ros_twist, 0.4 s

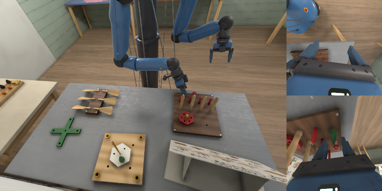R 313 8 59, 27 32 -91, -76 64 0, 45. L 310 287 173, 19 6 -98, 73 66 18, 94. Base. Camera 717 -487 721, -59 28 -76, 51 86 -8

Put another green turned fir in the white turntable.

right_twist: {linear: {x: 0.000, y: 0.000, z: -0.039}, angular: {x: 0.00, y: 0.00, z: 0.00}}
right_gripper: {position: 0.045}
left_twist: {linear: {x: 0.000, y: 0.000, z: 0.000}, angular: {x: 0.00, y: 0.00, z: 0.00}}
left_gripper: {position: 0.094}
cmd_vel: {linear: {x: 0.000, y: 0.000}, angular: {z: 0.000}}
